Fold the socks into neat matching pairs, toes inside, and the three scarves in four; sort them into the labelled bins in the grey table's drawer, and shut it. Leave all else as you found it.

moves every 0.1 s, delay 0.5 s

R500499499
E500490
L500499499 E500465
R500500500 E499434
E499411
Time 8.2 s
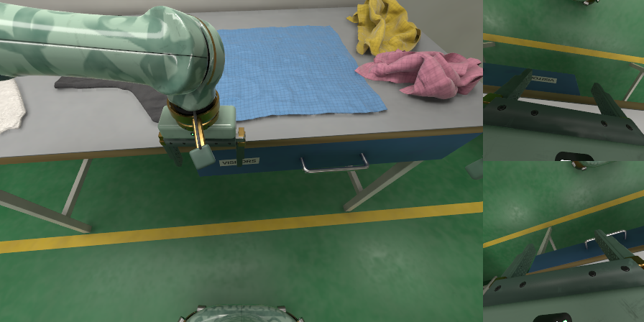C556 R592561281500600499400500501110e635529227 L480584301500600500400500500110e408524295 E500558

E499408
E499427
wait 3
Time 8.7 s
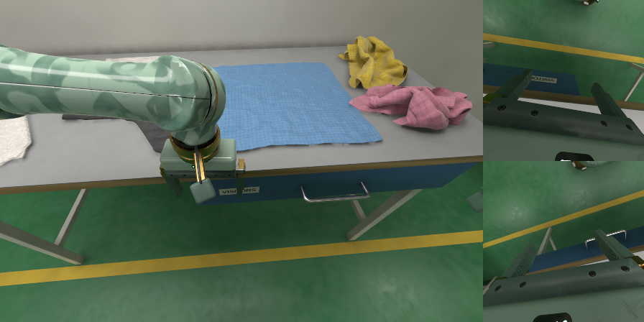C543 R592566278500600499400500500110e635534224 L480589297500600500400500499110e408529292 E500545

hold
hold
hold
hold
R500498499 L500498500
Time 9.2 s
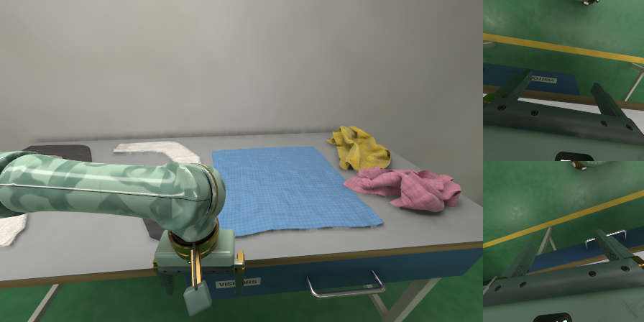C529 R592572276500600499400500500110e635540223 L479595295500600500400500499110e408535289 E500530

R500495499e500501501 L500495499e500490497
R500490498e500503504 L500490499e501480495
R500485498501500500500e499501505 L500485498501500500500e501476493
R500482499e499496504 L500482499e501474491
R501478498e498489503 L500477499e502470489
R500474498e498485503 L500473498e502468489
R500474499e498483503 L500474499e502470489
R500476500e498481501 L500476500e502472490
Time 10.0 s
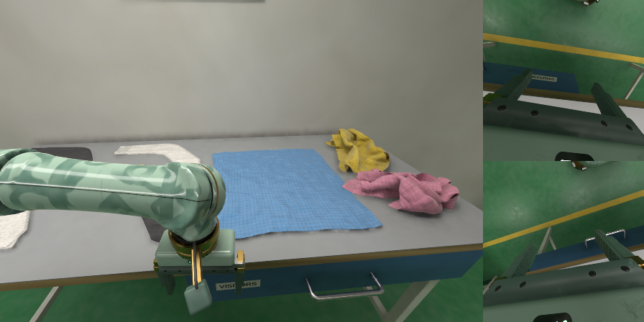C529 R592571278500600500400500500110e635543226 L479595297500600500400500499110e408531289 E500530

R500478500e498480499 L500478499e502475490
R500479499e498480498 L500479499e502476491
R500479499e498480498 L500479500e502476491
R500478500e498479498 L499479500e502476491
R500476500e498478498 L499477499e502475491
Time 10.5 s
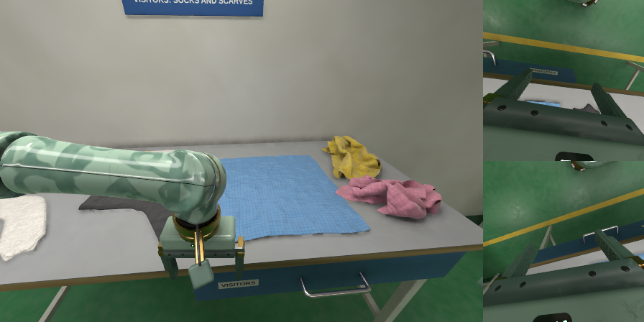C529 R592570284500600500400500500110e634547234 L479593303500600501400500499110e409526289 E500530

R500476499e498478498 L500476500e503475491
R500478499e498478497 L500477500e503475492
R500478500e498478497 L500478499e503476492
R499478500e498478498 L500479499e503477492
R499478500e498478497 L500479500e503478493
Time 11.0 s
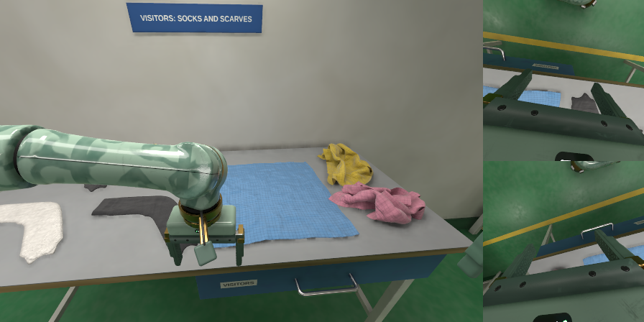C529 R592571291500600500400500500110e632548240 L479594310500600501400500499110e411525291 E500530

R500478500e498477497 L500477500e503477493
R500477500e498477497 L500477500e503476493
R500477500e498478498 L500478499e503477493
R500477500e498477498 L500478500e503478493
R500478500e498477497 L500478500e503478494
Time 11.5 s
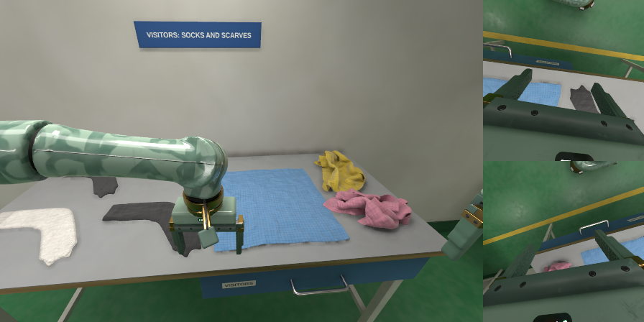C529 R592572297500600500400500500110e631548246 L479595317500600501400500499110e412525293 E500530

R500478500e498477498 L500478500e503478494
R500480500e498478498 L500480500e503479494
R500483500e499480497 L500483500e503481495
R500488500e499484497 L500488499e502485496
R500492500499500501500e500490497 L499492500499500500500e501491499
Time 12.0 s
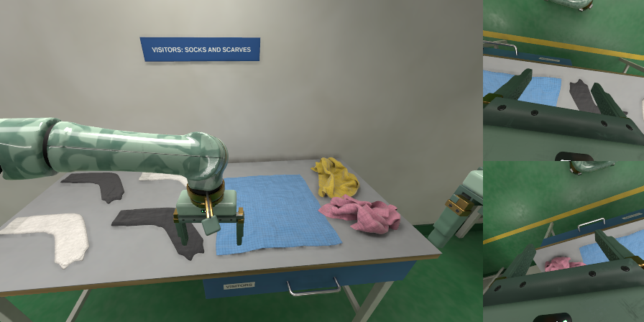C529 R592572303500600500400500500110e630548250 L479595322500600501400500499110e414525295 E500530

Le501495499
hold
hold
hold
hold
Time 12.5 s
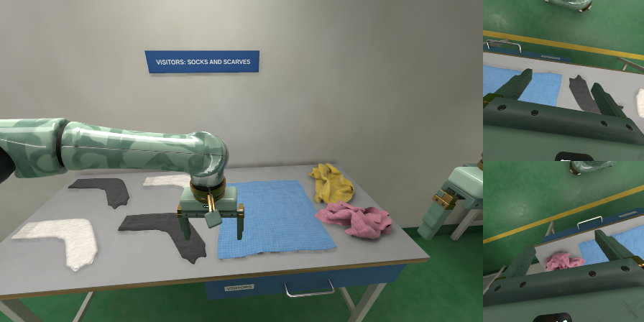C529 R592574308500600500400500500110e629550253 L479598327500600501400500499110e415527297 E500530

B501501500
B504504501
R499499500 B507507502
L499500501 B509510502
B512513502
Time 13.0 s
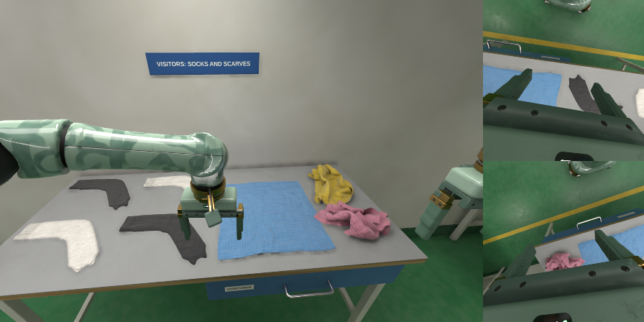C529 R592575308500600499400500500110e629550253 L479598327500600500400500499110e415527297 E500530

B514515503
B516517504
B519520504
B521522504
B522524505
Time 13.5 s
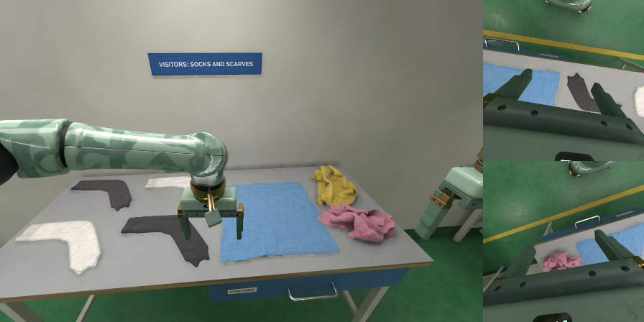C529 R592575308500600499400500500110e628550254 L479598327500600500400500499110e415527298 E500530

B524525506
B525526506
B526527505
B526528505
B526528506
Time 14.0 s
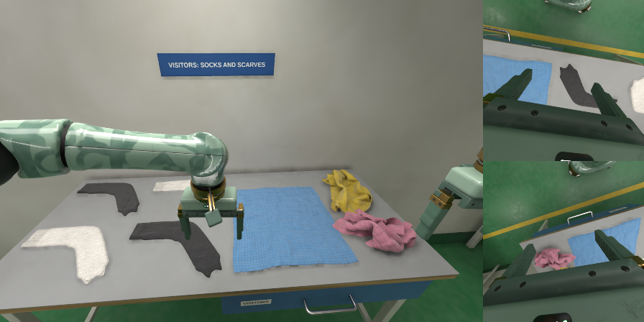C529 R592574308500600499400500500110e628550255 L479598327500600500400500499110e414527298 E500530

B527528506
B527528506
B526528506
B524527506
B523525505
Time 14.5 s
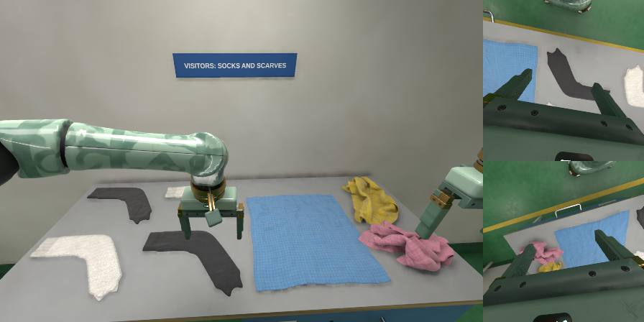C529 R592574308500600499400500500110e628550255 L479598327500600500400500499110e414527298 E500530

B522523505
B521521504
B519519504
B516517504
B514515503
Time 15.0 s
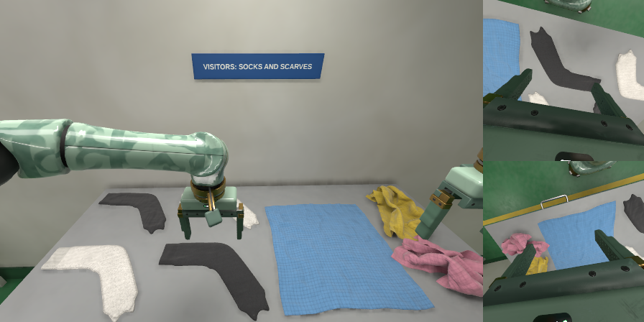C529 R592574308500600499400500500110e628550255 L479598327500600500400500499110e414527298 E500530

B511512502
B509510502
B506507502
B503503501
hold
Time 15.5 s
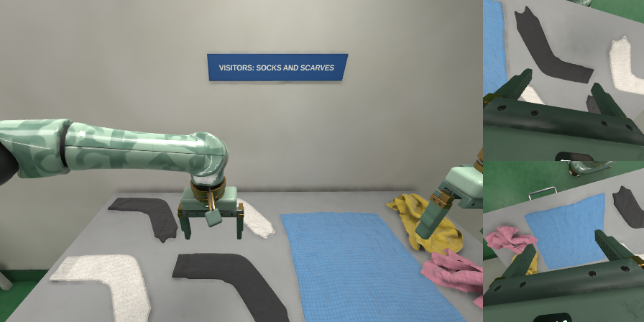C529 R592574308500600499400500500110e629550254 L479598327500600500400500499110e415527298 E500530

hold
hold
hold
R496504502500500500494 L491500502501500500494
R493509504500500500485e499502503 L483499503502500500485
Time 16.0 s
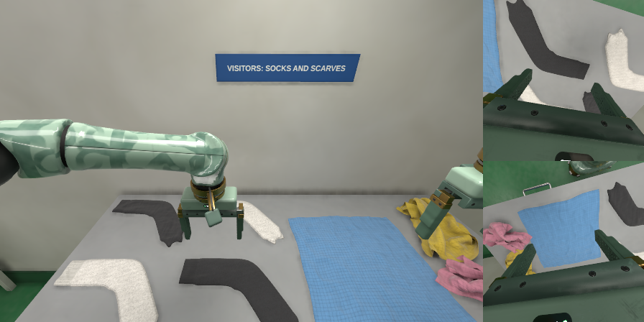C529 R592574308500600499400500500110e630550253 L479598327500600500400500499110e416527297 E500530

R490512506 L477499505503500500500
R488513507500500500490 L473499506503500500490
R487515508 L470499507503500500500
R486517509501500500490 L468499507504501500490
R486517510 L466500507504501500500
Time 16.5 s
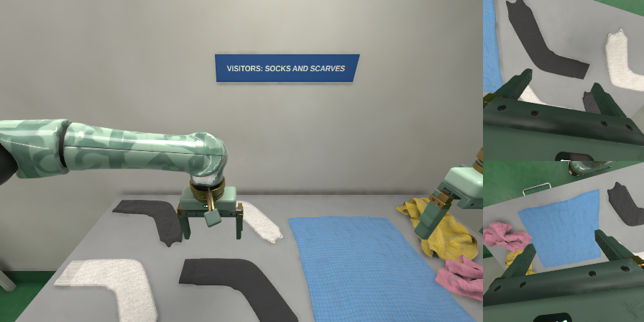C529 R591576309500600499400500500095e629550254 L477598328500600501400500499097e412527296 E500530

R485517509500501500490 L466500508504500500490
R485518509 L467499508504500500500
R487517509501500500491 L468499507504500500491
R488516508 L470499507504500500500
R488514507500500500494 L472499506503500501494
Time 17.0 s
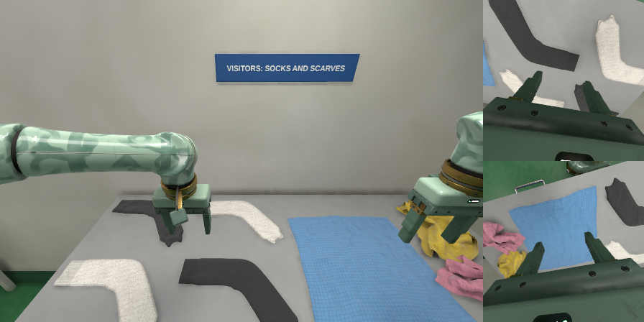C529 R584584313500600500400500500075e626556260 L461598331500600507400500500075e398529290 E500530

R490512507 L476500505503500501500
R492510506 L480500504
R496506502 L489499502501500500500
R499501500
hold
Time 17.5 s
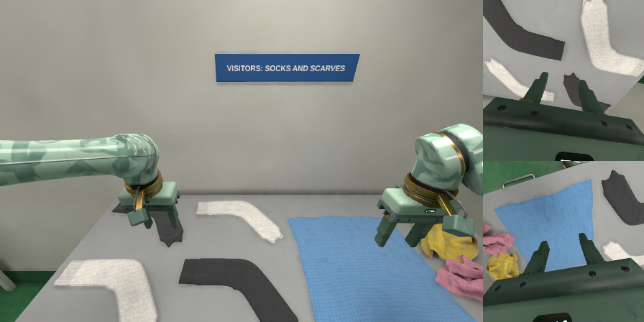C529 R577594318500600500400500500050e621562266 L443597336501599515400501500050e386531283 E500530

hold
hold
hold
hold
R500499499
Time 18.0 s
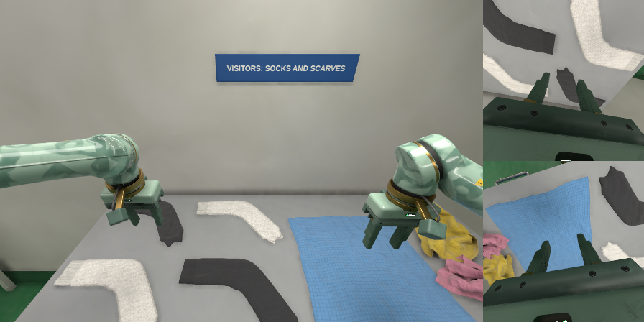C529 R574598320500600500400500500050e619564268 L436597337500599517400500500050e383533280 E500530

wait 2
E500503
E500519
E500548
E500578
E500596
E500594
E500571
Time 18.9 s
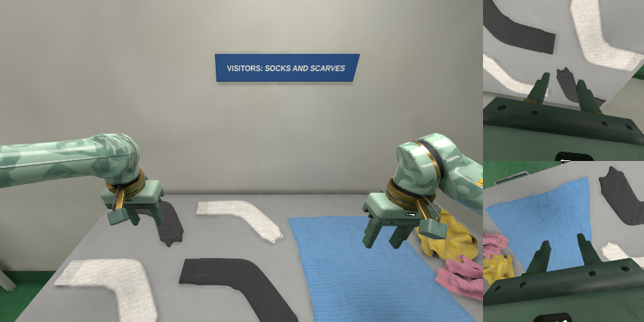C529 R574597320500600500400500500050e620564268 L436597337500599517400500500050e383532280 E500530

hold
hold
hold
hold
hold
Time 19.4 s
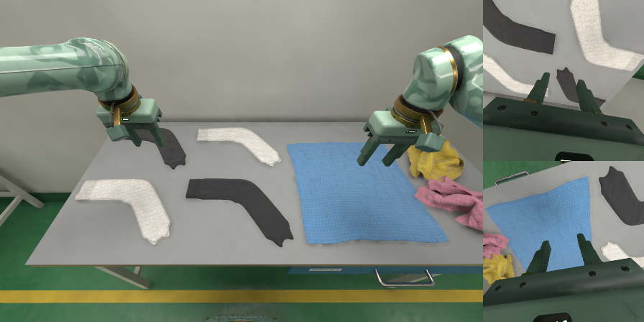C553 R574587325500600500400500501050e620554272 L437587342500599517400500500050e383522285 E500555

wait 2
R497500501500496500500 L501500501501500500500
R495500502501491500500 L502500503
R494501503501489500500 L502501505502500500500
R494501503500488500500 L502501505
R493500503500487500500 L503500505502500500500
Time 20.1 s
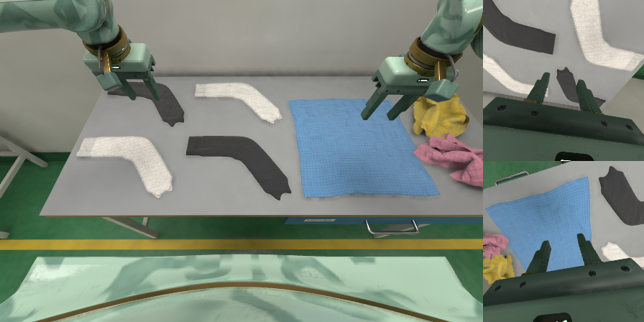C559 R574585326500600500400500501050e620552273 L437585344500599517400500500050e383521287 E500560

R492500504500487500500 L503500505502500500500
R492501504500487500500 L503500505502500500500
R493501504500487500500 L502500505502500500500
R493500504500486500500 L502501505502500500500
R492501504501486500500 L503501505502500500500
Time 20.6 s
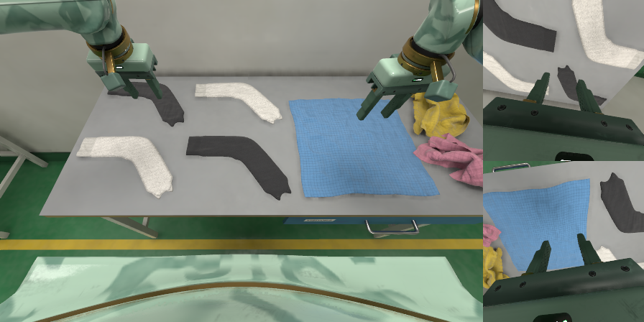C559 R571586328500600500402500482050e618551276 L438586346500598520400500500050e384521288 E500560

R492501504501486500500 L504501506503500499500
R492501504500485500500 L503500506
R491501504500485500500 L503500506502500500500
R491500505500484501500 L503500506503500500500
R491500505500484501500 L503501506503500500500
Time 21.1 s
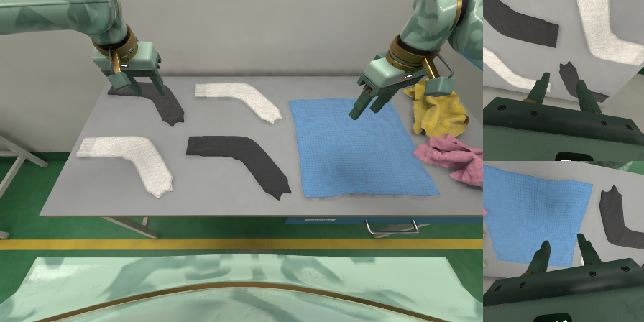C559 R567586330500600500410500457050e615551279 L439587349500597523400500500050e386522289 E500560

R491501504501484500500 L504501506502500500500
R491501504501484500500 L503500507502500500500
R491501505500484500500 L503500507503500500500
R491501505500484500500 L504501506503500500500
R491500505501484500500 L503501506503500500500
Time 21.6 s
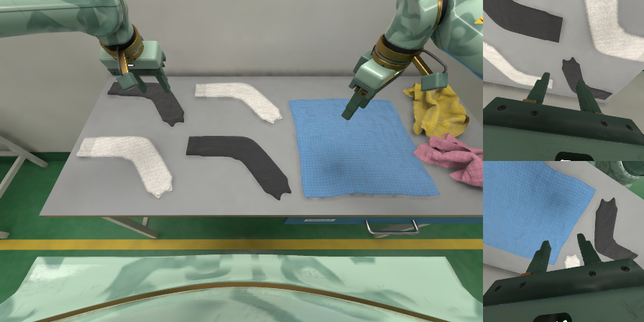C559 R562587333500600500426500433050e612549283 L441587353500596528400500500050e387523291 E500560

R491501504501484500500 L503500506
R491501504500484500500 L503500506502501500500
R491501505500484500500 L503501507503501500500
R491500505501484501500 L503501506503500500500
R491501505501484501500 L503501506
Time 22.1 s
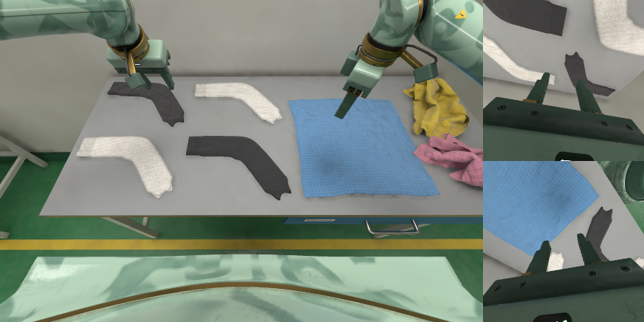C559 R557588336500600500450500413050e609548287 L443588357500595532400500500050e389524292 E500560

R491501504500484500500 L504500506502500500500
R491501504500484500500 L504500506503500500500
R491501505501485500500 L503500506503500500500
R492500504501485500500 L503501506503500500500
R492500504500485500500 L503500506
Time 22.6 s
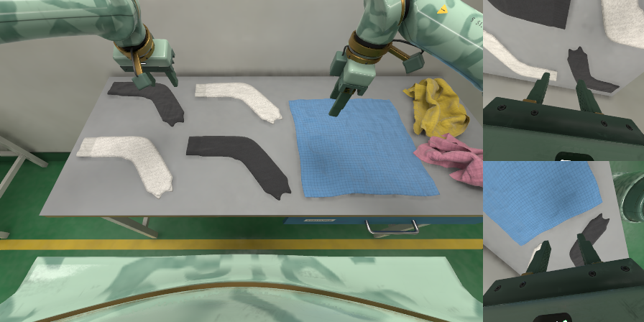C559 R552589339500600500480500402050e606547290 L445588360500593536400500501050e391525294 E500560

R492501505500485500500 L503500506502500500500
R491501504501486501500 L503501506502500499500
R492501504501486501500 L503501505502500499500
R493500504500486500500 L503500505502500500500
R493500503500487500500 L503500505503500500500
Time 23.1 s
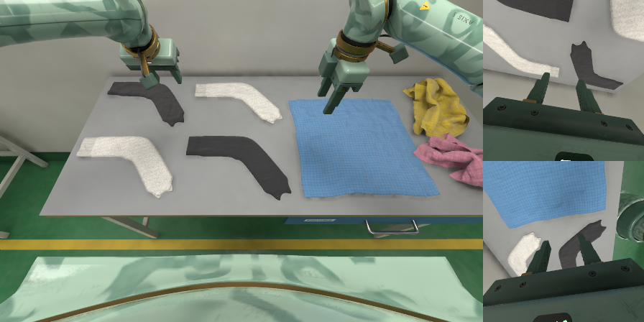C559 R548589341500600500510500401050e602545294 L446589364500592540400500501050e393526295 E500560

R493501503501488500500 L502500505
R493501503501488500500 L502500504502500500500
R493500503500488500500 L503500504
R494500503500489500500 L502500504502500500500
R495500503500490500500 L502500504
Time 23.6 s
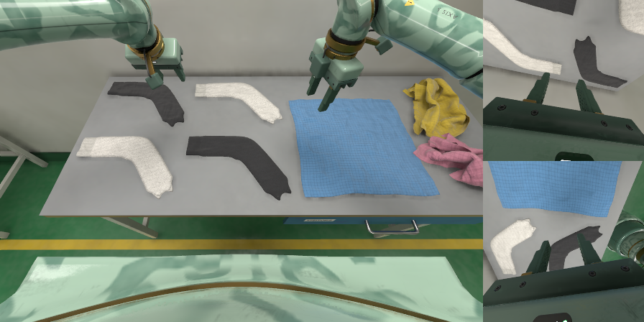C559 R543590344499600500537500407050e598544296 L448589367501590544400500501050e394527297 E500560

R496500502500494500500 L501500502501500500500
hold
hold
hold
hold
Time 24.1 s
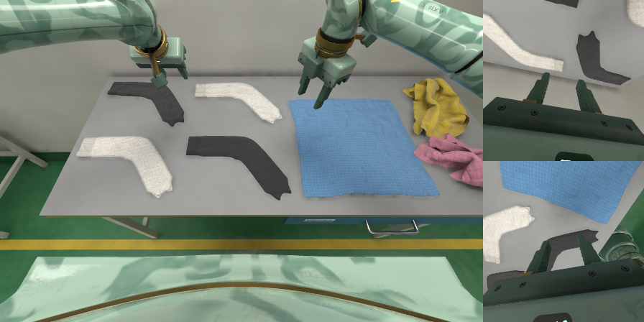C559 R540591346500600500557500418050e595542298 L449590370501588547400500501050e396528297 E500560

hold
L500499499
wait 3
R500499499 L500499499
hold
Re502500500 L500498499e500498501
R500499500 Le500499501
Re502503501 L501499500e499503502
R500498500e502504502 Le499504501
Re502505502 Le498505501
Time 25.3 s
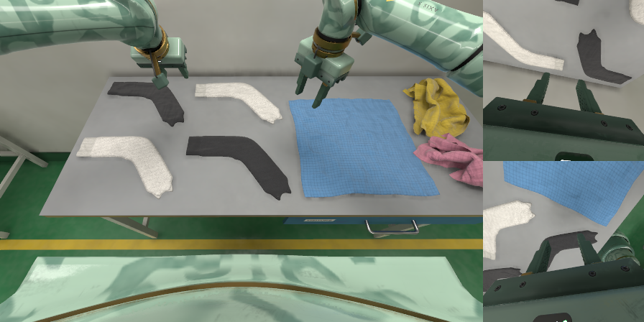C559 R539591346500600500559500420050e594542298 L449590370501588547400500501050e396528297 E500560

R500498499e503505502 Le497506501
Re503506503 L500498499e497507501
Re503507504 Le497507501
Re503507504 Le497507502
Re503508504 Le497508502
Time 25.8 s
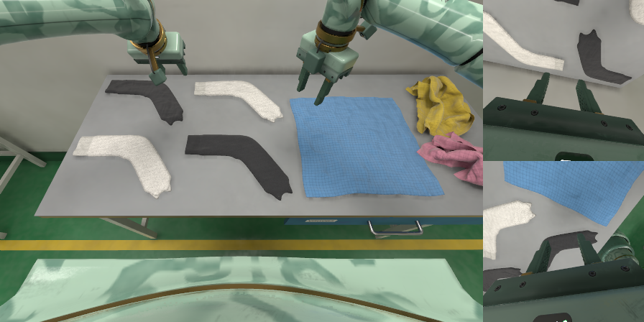C559 R539586345500600500559500420050e595539298 L450585369501588547400500501050e395525296 E500560

Re502508504 Le497509502
R500498499e502508504 Le497510502
Re502508505 Le498509502
R500500499500499500500e502509505 Le498510503
Re502508505 L499499500e498510502
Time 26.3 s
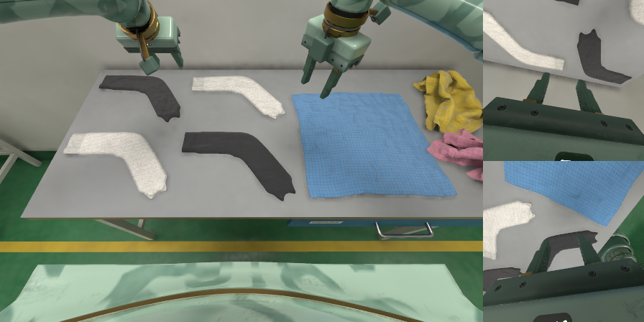C559 R539577341500600500559500419050e596534297 L450576365501588547400501501050e393520293 E500560

Re502507505 Le498509502
Re501508506 Le498510503
R500499499e501509506 Le498511503
Re501509506 Le499511503
Re501509506 Le499511503
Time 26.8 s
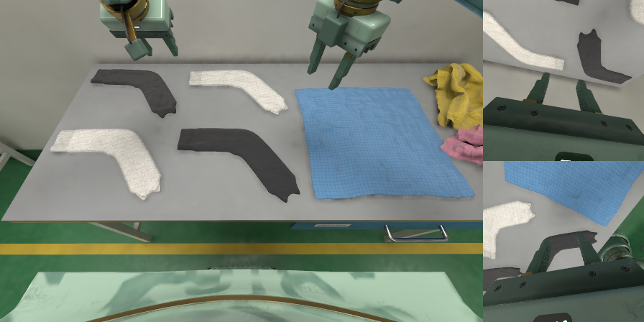C559 R539567337500600500560500420050e597529295 L449566361501588547400501501050e392515290 E500560

Re501509506 Le499511504
Re500508506 Le499511504
Re500508505 Le499511503
Re500507505 Le500509503
Re500507505 L500500499e500510503
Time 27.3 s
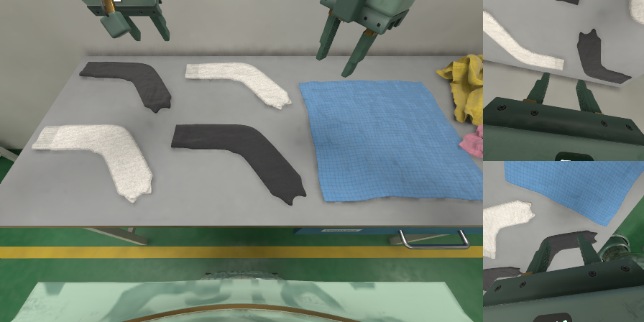C559 R539554331500600500560500420050e598522292 L449553355501588547400501501050e391509286 E500560

Re500508506 Le500512504
Re499509506 L500500500e500512504
Re499508505 Le501511504
R500500499e499506504 Le501509503
Re499505503 L500500500e501508503
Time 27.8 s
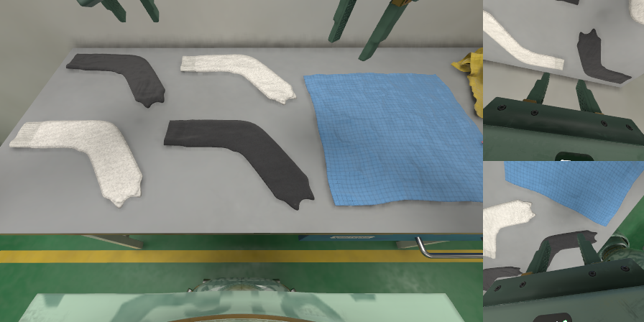C559 R539543324500600500560500420050e598514289 L449542348501588547400501501050e390503282 E500560

Re499505503 Le501507503
Re499505503 L500500499e501507503
Re500504502 Le501506502
R500501500 L500501500
Re500503501 Le501504502
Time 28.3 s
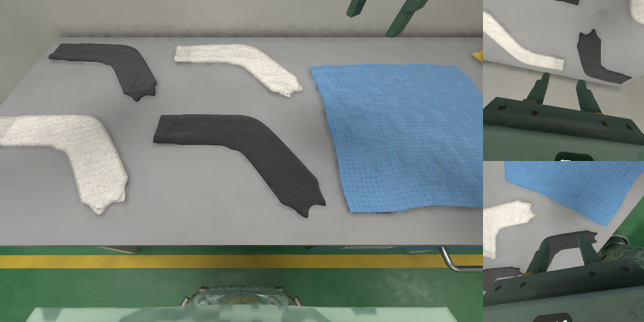C559 R539531318500600500559500419050e598507285 L449530342501588547400501501050e390498277 E500560

hold
hold
hold
hold
hold
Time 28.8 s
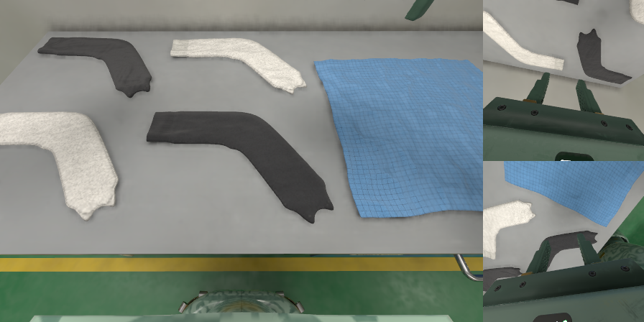C559 R539526315500600500559500419050e597503283 L449525339501588547400501501050e391495275 E500560

hold
hold
R497505504 L501505505
R495511509e497503503 L502511512
R494515513 L502515517
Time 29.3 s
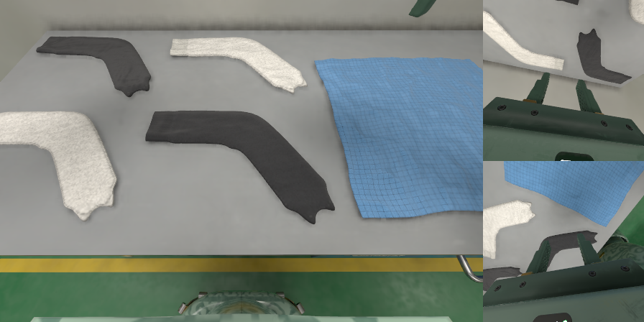C559 R539526315500600500559500419050e597503283 L449525339501588547400501501050e391495274 E500560

R494516515 L502516518
R493518517 L503518520
R492520518 L503519523
R492521519 L503520525
R492521520 L504521525
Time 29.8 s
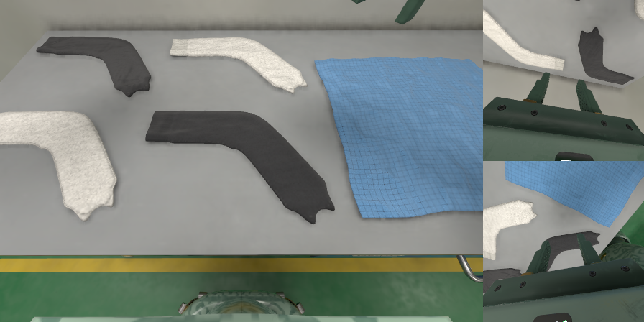C559 R537530318500600500559500419050e596504285 L450529344501588547400501501050e392497277 E500560

R491522520 L504523526
R491523521 L503523527501500501500
R491524522 L503523527
R491523521 L504523527
R491523520 L504522526
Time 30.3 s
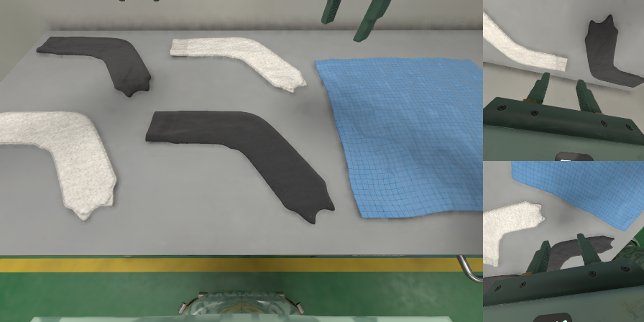C559 R533541329500600500559500420050e590510290 L452540357501588547400500501050e397504285 E500560

R492522520 L503521525
R492521519 L503521525500500500500
R492520518 L504520524
R493518517 L503518521
R493516515 L503516519
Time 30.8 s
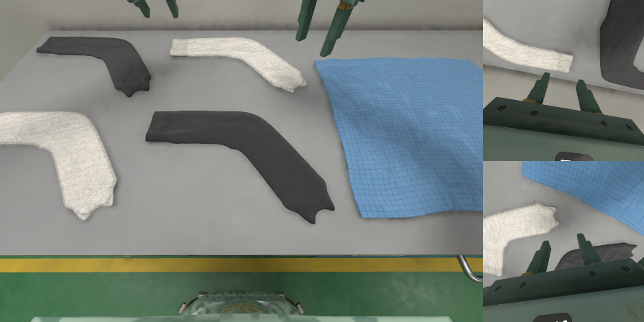C559 R528554341500600499560500420050e582518295 L454553372500588547400499501050e406513293 E500560

R494514513 L502513517
R496512511 L502510513
R498506506 L502506507
hold
hold
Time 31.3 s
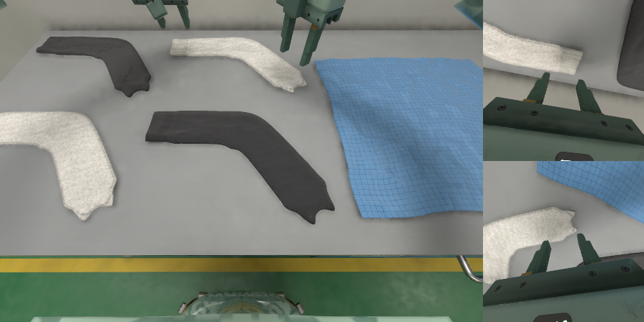C559 R524565351500600500560500420050e574523299 L455565385500589546400499501050e417521298 E500560

R500499499
R500501499 L500500500
R500505500 L500504501
R500509500 L501509501
R499514500 L501513501
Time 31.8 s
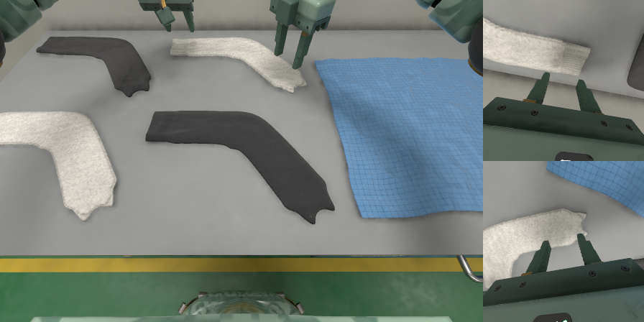C559 R523568354500600500560500420050e570525300 L456568388500588547400499501050e421524299 E500560

R500516501 L500514501
R500514500 L500513501
R500511500 L501511501
R500506500 L500506501
hold
